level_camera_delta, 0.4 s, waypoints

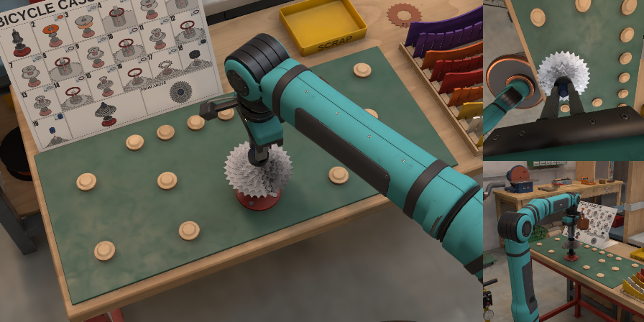R 9 986 663, 0 100 0, -37 0 93, 18. Camera 1143, -2 84 54, 100 2 0

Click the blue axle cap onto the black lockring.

R500500500500500500518
